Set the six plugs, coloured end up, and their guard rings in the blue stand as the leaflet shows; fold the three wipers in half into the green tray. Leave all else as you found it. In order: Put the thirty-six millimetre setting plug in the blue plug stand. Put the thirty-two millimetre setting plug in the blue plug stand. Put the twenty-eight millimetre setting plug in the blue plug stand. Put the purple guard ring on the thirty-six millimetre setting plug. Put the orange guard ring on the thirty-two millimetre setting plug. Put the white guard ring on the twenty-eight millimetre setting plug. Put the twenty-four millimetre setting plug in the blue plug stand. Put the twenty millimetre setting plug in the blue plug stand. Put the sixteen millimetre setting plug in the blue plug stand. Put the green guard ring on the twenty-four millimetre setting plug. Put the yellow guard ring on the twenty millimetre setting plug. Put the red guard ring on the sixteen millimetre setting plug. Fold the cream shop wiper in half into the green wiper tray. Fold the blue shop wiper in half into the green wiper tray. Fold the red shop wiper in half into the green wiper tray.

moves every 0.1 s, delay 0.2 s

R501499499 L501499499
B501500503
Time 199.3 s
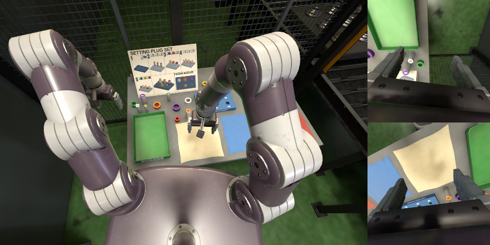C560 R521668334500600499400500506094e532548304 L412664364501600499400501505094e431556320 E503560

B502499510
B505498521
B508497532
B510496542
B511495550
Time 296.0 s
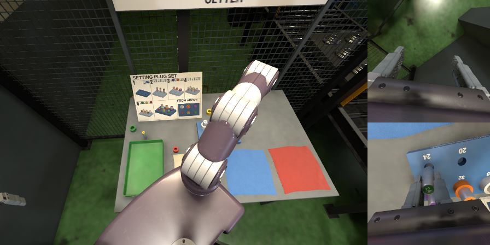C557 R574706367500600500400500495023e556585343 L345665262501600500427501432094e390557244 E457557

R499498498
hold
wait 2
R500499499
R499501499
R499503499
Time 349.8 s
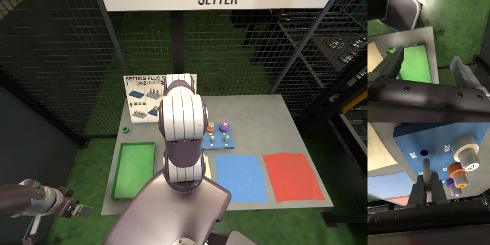C557 R527706357553585501498500600015e496591337 L405664266500600500405500530094e424544241 E443557

R499501499
hold
hold
hold
R500500498
R501502499
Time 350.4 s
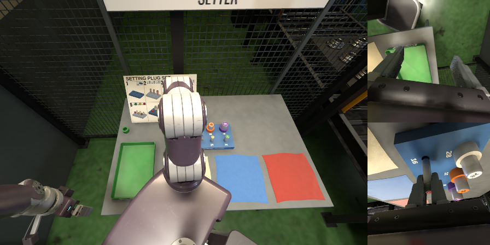C557 R526708357553585501498500600015e496592337 L405664266500600500405500530094e424544241 E443557

R501502499
R500502499
R500502499
R500502499
R500502498
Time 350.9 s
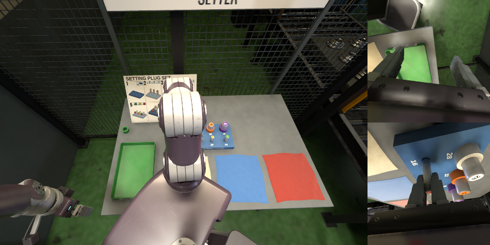C557 R526710357553585501498500600015e496594338 L405664266500600500405500530094e424544241 E443557

R500502498
R500502499
R500502499
R500502499
R500502499
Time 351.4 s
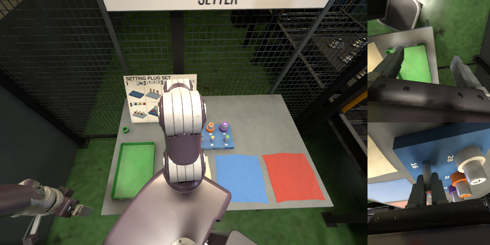C557 R526712357553585501498500600015e496595338 L405664266500600500405500530094e425544241 E443557

R500502499
R499502499
R499502499
R500502499
R500502499500500501500
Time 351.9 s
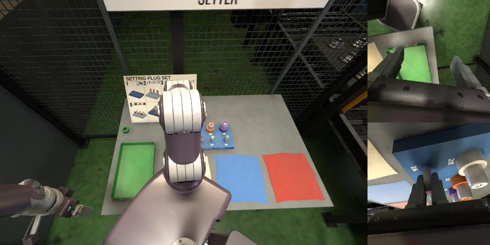C557 R526713357554584501498500600015e496597338 L405664266500600500405500530094e424544241 E443557

R500502499
R500502499
R499502499
R499502499
R499503499
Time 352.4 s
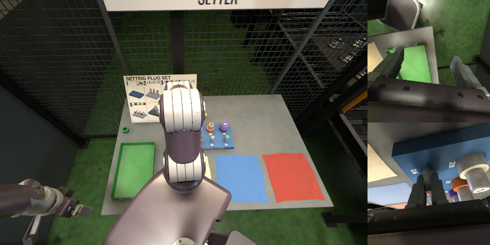C557 R526715357553585501498500600015e496599339 L405664266500600500405500530094e424544241 E443557

R500499499
hold
hold
hold
hold
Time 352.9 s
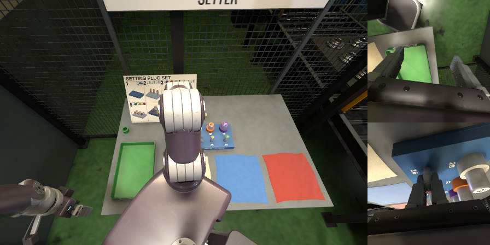C557 R526715357553585501498501600015e496598339 L405664266500600500405500530094e424544241 E443557

hold
R500499499500500500539
hold
hold
hold
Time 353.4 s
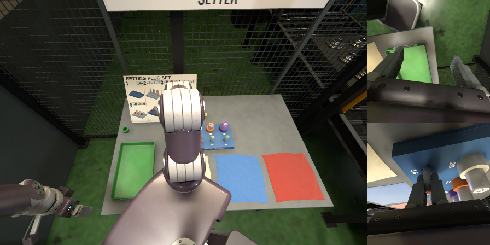C557 R526715357553585501498500600045e496599339 L405664266500600500405500530094e424544241 E443557

R500499498
hold
hold
hold
R494489499
R488479498
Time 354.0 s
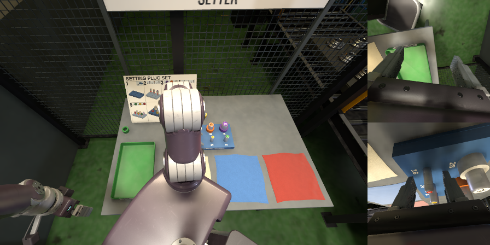C557 R526715357553585501498500600054e496599339 L405664266500600500405500530094e425544241 E443557

R483470498
R478466499
R473471501498495501500
R470482503496490503500
R468492505496487504500
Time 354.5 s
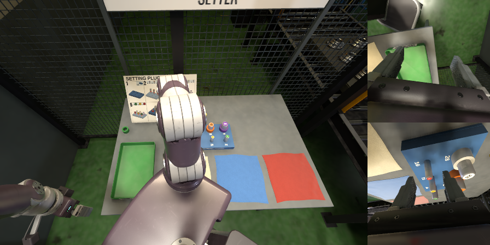C557 R518702357553585502497500600054e490585335 L405664266500600500405500530094e425544241 E443557

R466497507495486505500
R465499507495485505500
R465500507495484505500
R465500507495484505500
R464500507495484505500
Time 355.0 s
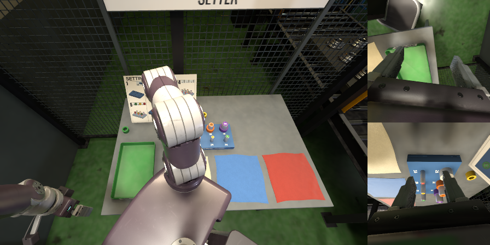C557 R500699361545589507471507595054e481582334 L405664266500600500405500530094e425544241 E443557

R464500506496484505500
R464500506496484505500
R464499506495484505500
R465499506495485505500
R465500506495485505500
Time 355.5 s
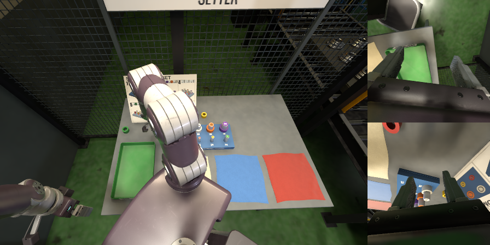C557 R481699365535593512444511582054e472581335 L405664266500600500405500530094e425544241 E443557

R464500506495484505500
R464499506495484505500
R465499506496484505500
R464499505496484505500
R464499505495484506500
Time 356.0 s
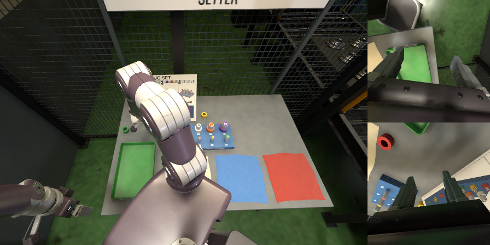C557 R462699369524596511422512561054e464581337 L405664265500600500405500530094e425544241 E443557

R464499506495484506500
R465499506495484505500
R465499505496484505500
R465499505496484505500
R464499505495484505500
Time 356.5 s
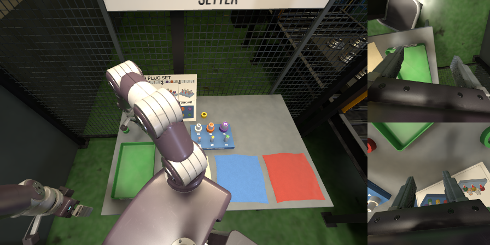C557 R443700372513599508407509535054e458583339 L405664265500600500405500530094e425544241 E443557

R464499505495485505500
R465500505496485505500
R466502505496485505500
R467511505497489504500
R469520506498494503500
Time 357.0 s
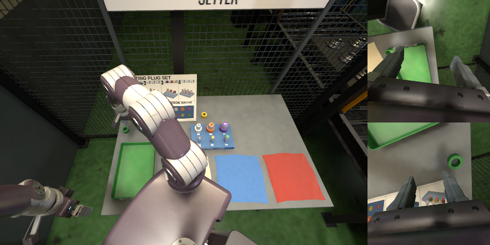C557 R424700376503600502400503506054e452590341 L405664265500600500405500530094e425544241 E443557

R476522505
R484517503
R492509500
R498502499
hold
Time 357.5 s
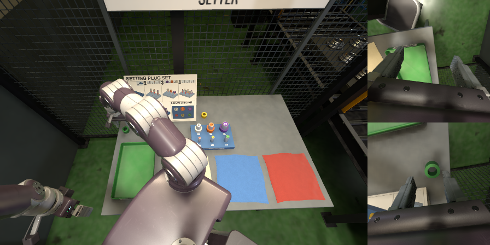C557 R411709378500600499400500498054e447604342 L406664265500600500405500530094e425544241 E443557

hold
R500504501
R499511502
R499517502
R499521502501500500500
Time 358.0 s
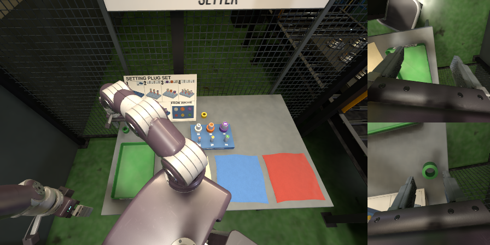C557 R411711379500600500400500498054e446607343 L406664265500600500405500530094e425544241 E443557

R500523501
R500522500
R500517499
R501512499
hold
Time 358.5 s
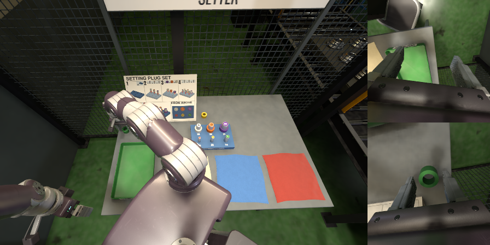C557 R410723380501600500400501498054e446619343 L406664265500600500405500530094e425544241 E443557

R501501499
hold
hold
R500499499500500500460
R500499499500500500460
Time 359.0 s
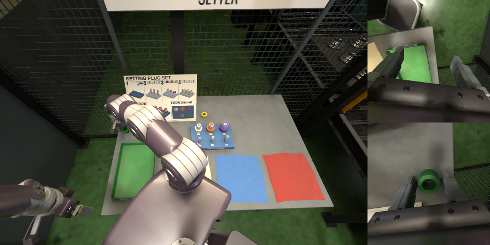C557 R410725380500600500400500498054e446620343 L406664265500600500405500530094e425544241 E443557

R501498499500500500460
R501498499500500500490
R501499499500500500490
R501499499500500500490
hold
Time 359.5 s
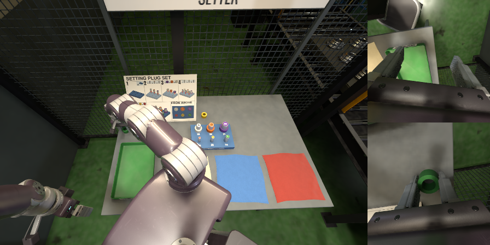C557 R410725380500600500400500498038e446621343 L406664265500600500405500530094e425544241 E443557

hold
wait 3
R500488499
R500476499
R501464498
R501456498500500500500
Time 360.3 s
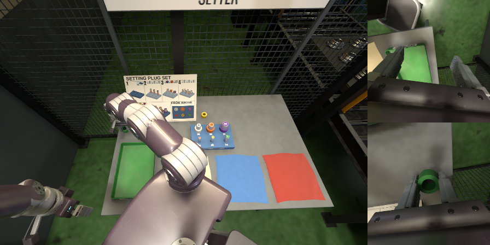C557 R410721380500600500400500498038e446616343 L406664265500600500405500530094e425544241 E443557

R501452498
R503453498
R508459498
R514466497
R523475496
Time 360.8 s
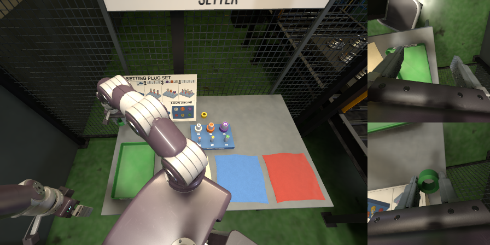C557 R412698380499600501400499498038e448594342 L406664265500600500405500530094e425544241 E443557

R532483495
R539491494
R544496493
R547498493
R548499493
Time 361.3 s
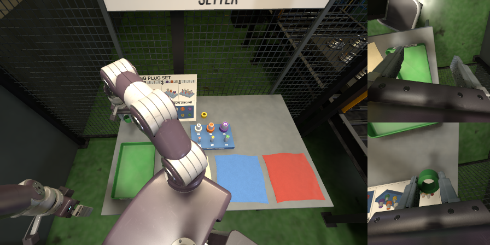C557 R429690377499600501400499498038e458580341 L406664265500600500405500530094e425544241 E443557

R548500493
R547499492
R547499492
R547499493
R547499493
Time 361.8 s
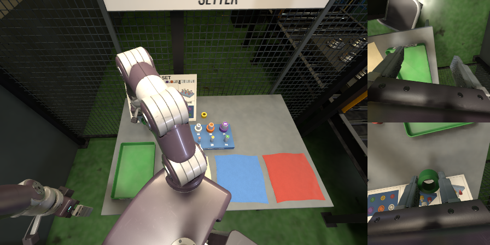C557 R453690374499600500400499498038e471572342 L405664265500600500405500530094e425544241 E443557

R548499493
R548500492
R547500493
R547499493
R547499493
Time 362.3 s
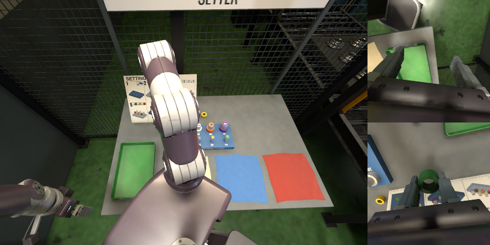C557 R478690370499600500400499498038e486568343 L405664266500600500405500530094e425544241 E443557

R547499492
R548499492
R548499493
R548499492
R547499492
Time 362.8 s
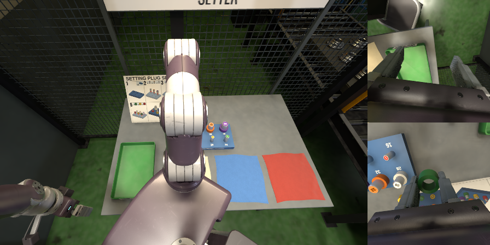C557 R503690367498600500400498498038e502567343 L405664266500600500405500530094e424544241 E443557

R547499492
R547499493
R548499493
R548499492
R548499492
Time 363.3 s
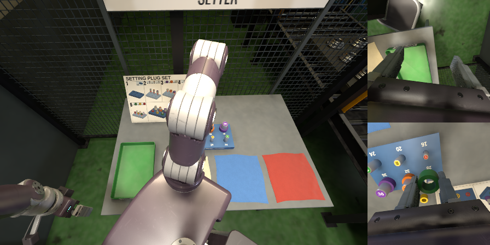C557 R528690363498600500400498498038e519567340 L405664265500600500405500530094e424544241 E443557

R547499493
R548499493
R547499492
R545499493
R533502495
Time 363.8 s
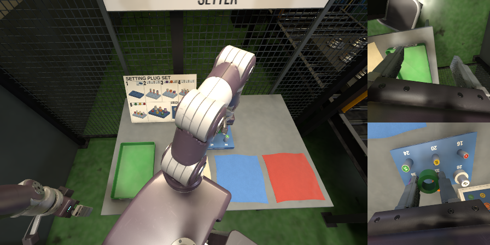C557 R552690359498600500400498498038e535569335 L405664265500600500405500530094e424544241 E443557

R520505497
R509504498
hold
hold
hold
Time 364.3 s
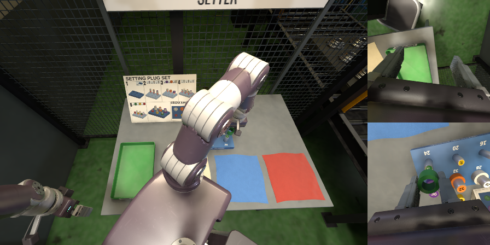C557 R562692358499600500400499498038e540572334 L405664265500600500405500530094e424544241 E443557

hold
hold
R499501499500499499500
R499503500
R499504500
R499504500
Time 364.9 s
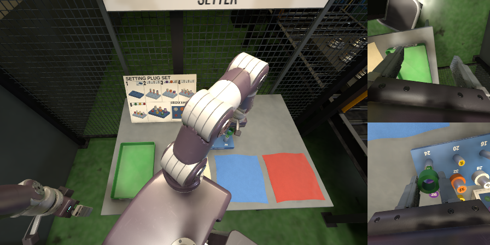C557 R562693358500600500400500497038e540573334 L405664265500600500405500530094e424544241 E443557

R499504499
R500505499
R500505499
R499505499
R499504499
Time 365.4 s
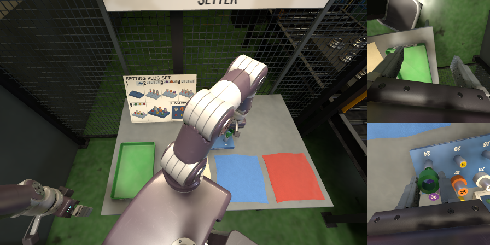C557 R562696358500600500400500497038e541575335 L405664265500600500405500530094e424544241 E443557

R500504499
R500504499
R500505499
R500505499
R500505500
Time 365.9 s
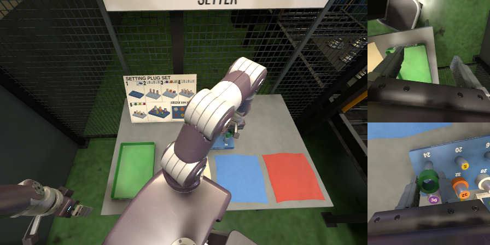C557 R562699358500600500400500497038e542578336 L405664265500600500405500530094e424544241 E443557

R499504500
R499504499
R499505499
R500505499
R500504499
